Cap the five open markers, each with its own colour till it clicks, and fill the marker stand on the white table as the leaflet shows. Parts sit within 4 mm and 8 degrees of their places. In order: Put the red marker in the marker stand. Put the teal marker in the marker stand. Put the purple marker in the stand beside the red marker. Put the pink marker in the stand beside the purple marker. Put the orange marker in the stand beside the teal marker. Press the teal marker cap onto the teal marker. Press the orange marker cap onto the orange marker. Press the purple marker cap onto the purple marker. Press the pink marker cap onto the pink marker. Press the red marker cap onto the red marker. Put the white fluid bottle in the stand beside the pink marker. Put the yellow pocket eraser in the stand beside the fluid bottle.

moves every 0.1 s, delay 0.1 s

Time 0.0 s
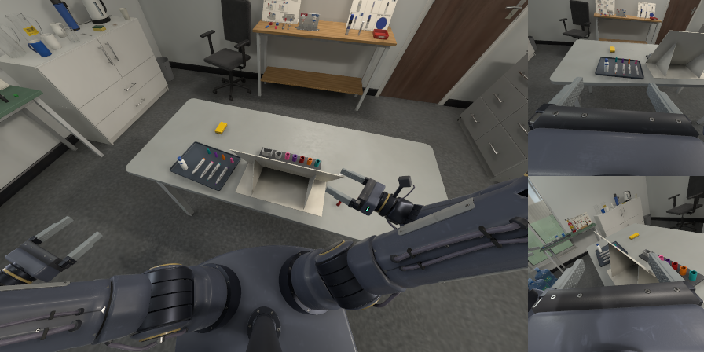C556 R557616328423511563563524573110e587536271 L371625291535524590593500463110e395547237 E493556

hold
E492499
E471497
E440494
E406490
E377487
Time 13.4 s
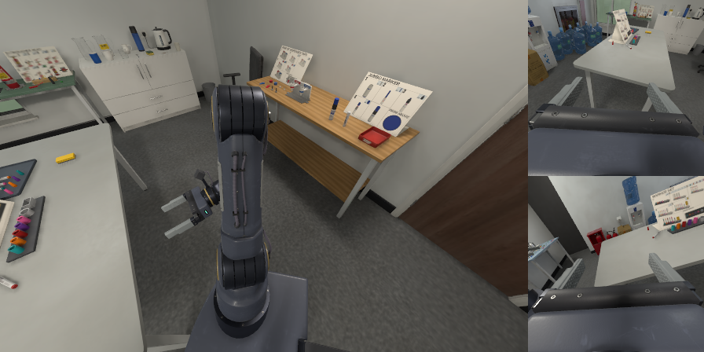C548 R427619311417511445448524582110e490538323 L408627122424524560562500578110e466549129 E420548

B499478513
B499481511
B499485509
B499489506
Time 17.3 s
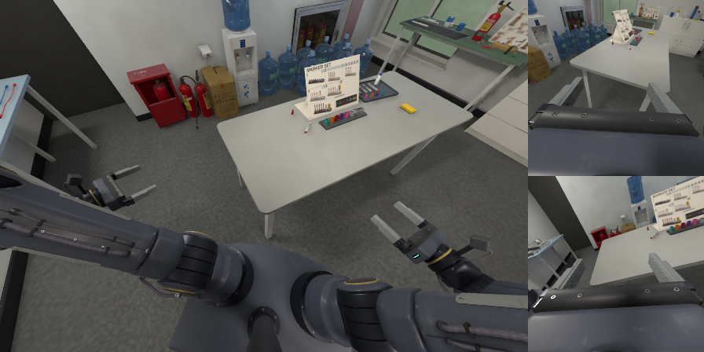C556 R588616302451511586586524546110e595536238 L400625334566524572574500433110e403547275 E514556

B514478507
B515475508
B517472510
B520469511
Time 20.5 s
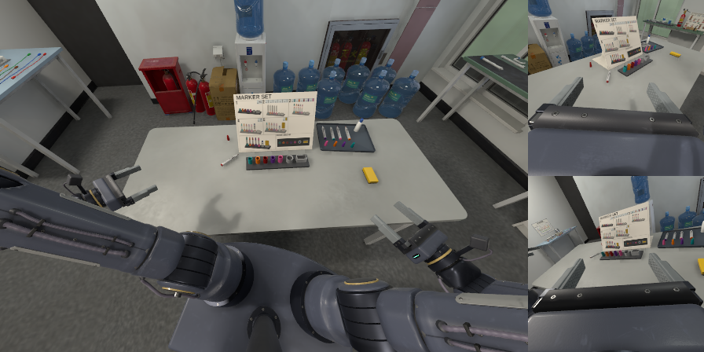C556 R588616302451511586586524546110e591536236 L400625334565524572574500433110e400547275 E514556

B541437521
B539438520
B540438521
B539441520
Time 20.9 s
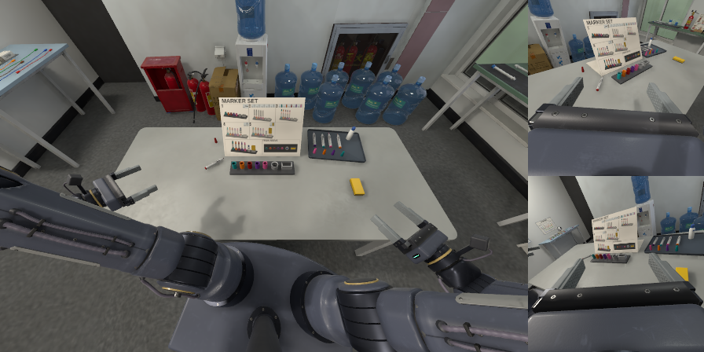C556 R588616302451511586586524546110e592536236 L400625334566524572574500433110e400547275 E514556

B537443519
B536444518
B534446518
B533448517
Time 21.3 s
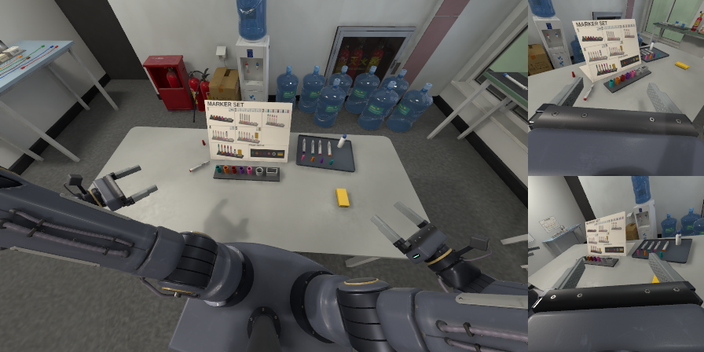C556 R588616302451511586586524546110e592536236 L400625334565524572574500433110e400547275 E514556

B532451516
B532451516
B529455515
B528456515
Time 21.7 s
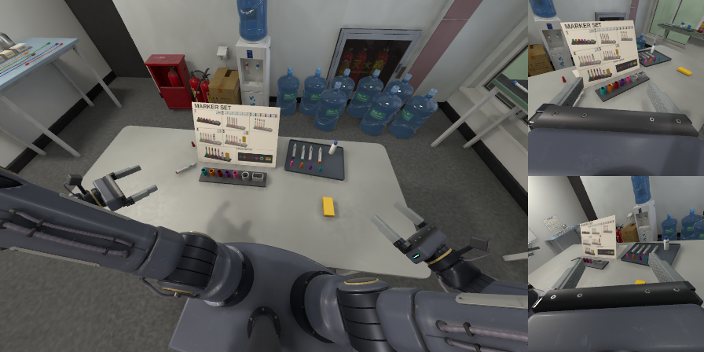C556 R588616302451511586586524546110e592536236 L400625334565524572574500433110e401547275 E514556

B526460513
B525462513
B523463512
B521466511
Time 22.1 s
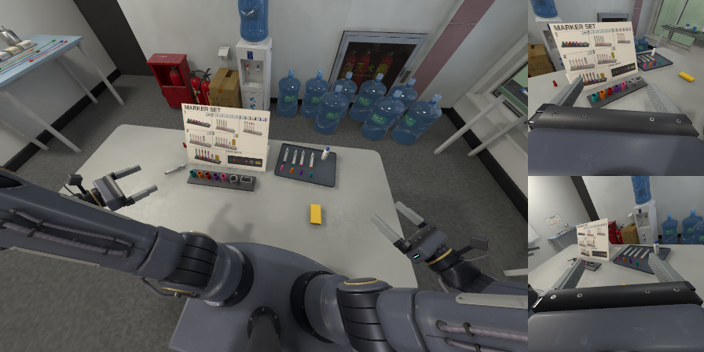C556 R588616302451511586586524546110e593536237 L400625334565524572574500433110e402547275 E514556

B519470510
B517473509
B515476508
B513479507
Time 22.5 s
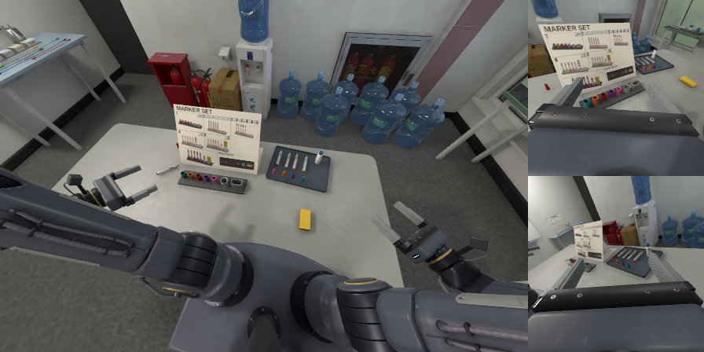C556 R588616302451511586586524546110e594536237 L400625334565524572574500433110e402547275 E514556

B512482506
B510485505
B507488504
B505491503
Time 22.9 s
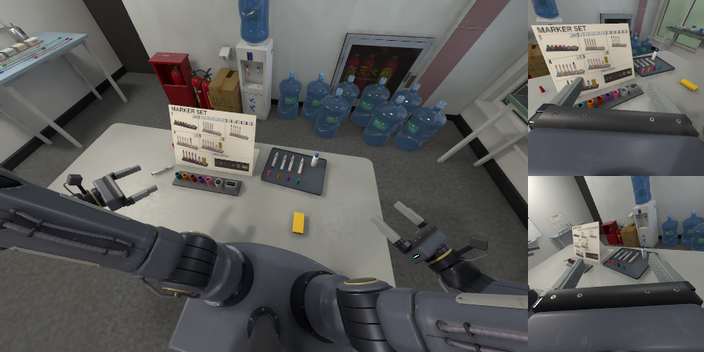C556 R588616302451511586585524546110e594536237 L400625334565524572574500433110e403547275 E514556

B504494502
hold
hold
hold
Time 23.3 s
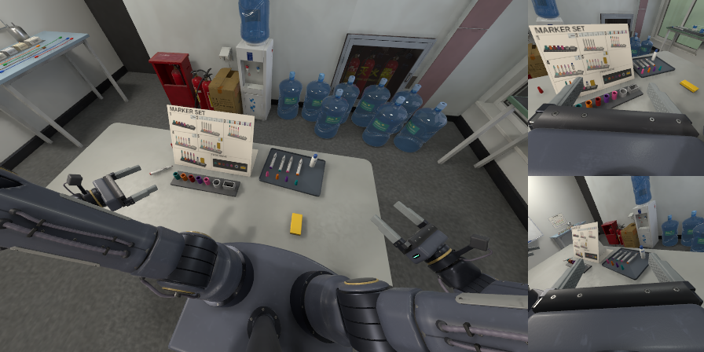C556 R588616302451511586586524546110e595536238 L400625334565524572574500433110e403547275 E514556

hold
hold
L498504504498501504460
L495510510496502508460
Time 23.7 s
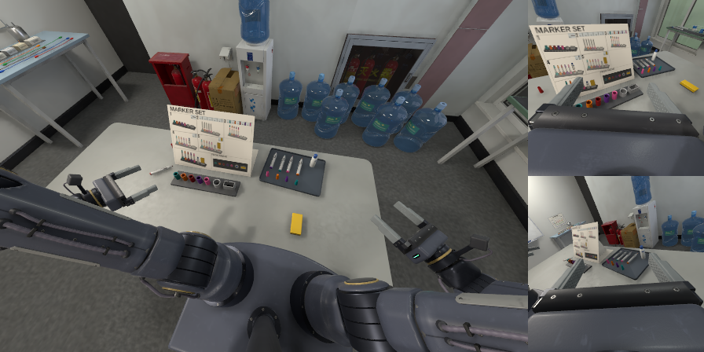C556 R588616302451511586586524546110e595536238 L400625334565524572574500432110e403547275 E514556

L492515516493504512460
L490519519491504514500
L488521520490504516460
L488522521490505518460
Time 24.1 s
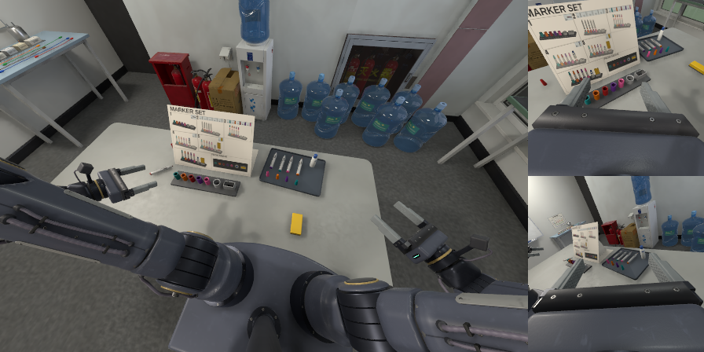C556 R588616302451511586586524546110e595536238 L396632341563543564569505428079e404547278 E514556

L487521521490505518468
L487521521490504518500
L487520520490504517500
L487520520491505517500
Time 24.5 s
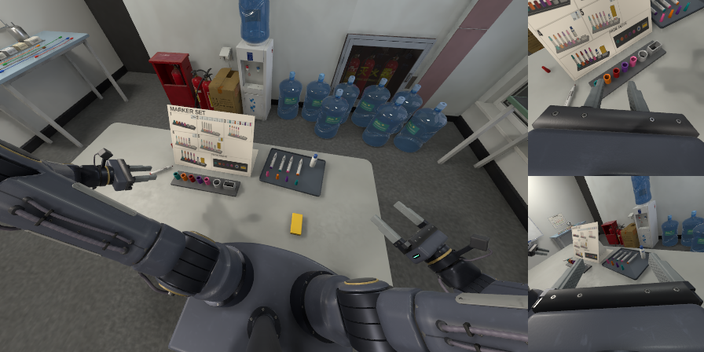C556 R588616302451511586586524546110e595536238 L391641350554567552562511422039e404548283 E514556

L486520520491505517500
L486520520490504517500
L487519520490504517500
L486519520490505517500
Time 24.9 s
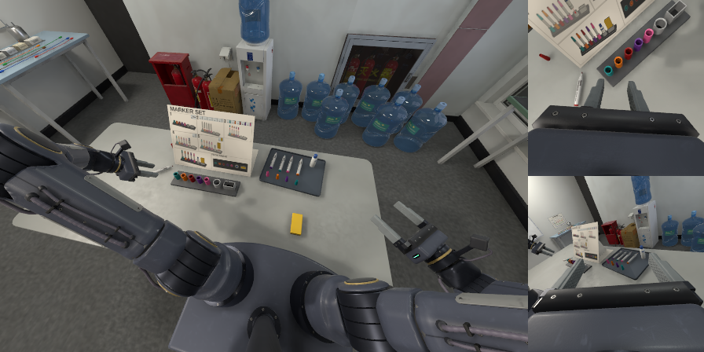C556 R588616302451511586586524546110e595536238 L385650359538585537553513416039e404551291 E514556

L485519520490505517500
L486518520490504517500
L486518520491504517500
L485518519491505517500
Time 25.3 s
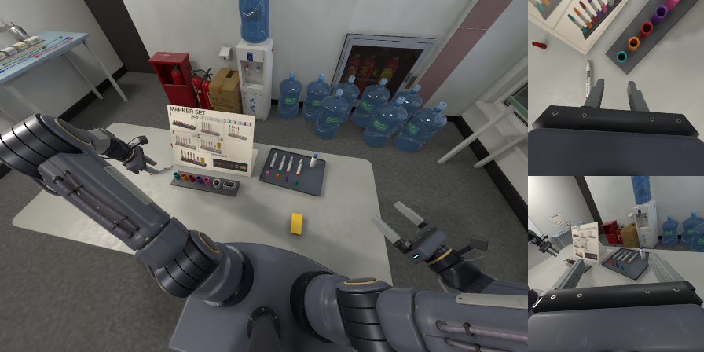C556 R588616302451511586586524546110e595536238 L379658367519596522544511411039e406556303 E514556

L485518520490505518500
L485517520490505518500
L485517520490505517500
L484517519490505517500
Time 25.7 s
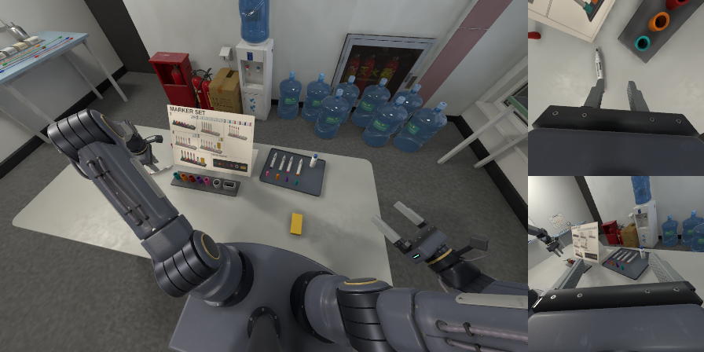C556 R588616302451511586586524546110e595536238 L372666376495600507535508407039e411563317 E514556

L485516519491505517500
L486514518491504516500
L489511514493503512500
L493508510495503509500
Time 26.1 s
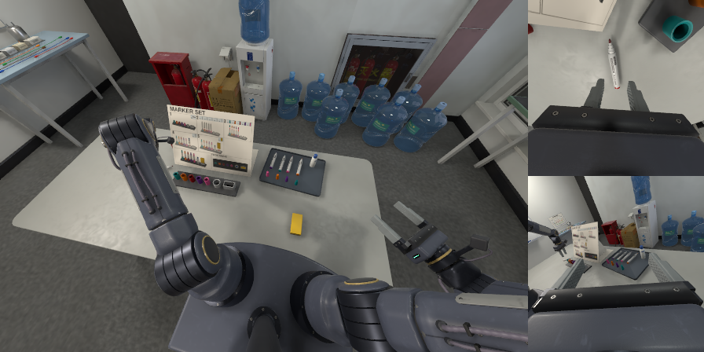C556 R588616302451511586586524546110e595536238 L366673384473596494527501404039e417575330 E514556

L496504504
L500501501499500502500
hold
L500499499
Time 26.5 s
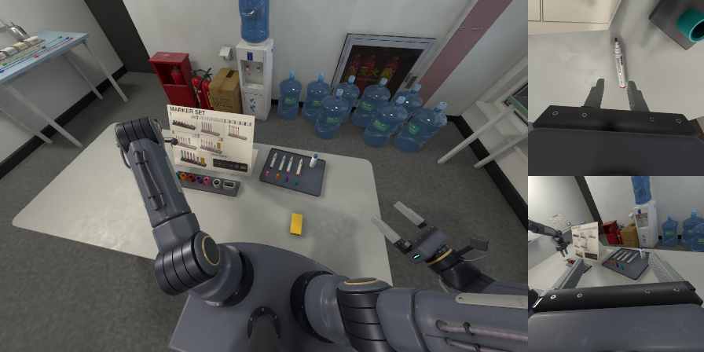C556 R588616302451511586586524546110e595536238 L364675386467594491526500403039e420580334 E514556

L500500498
L500506497
L500513496
L500519496500501500500
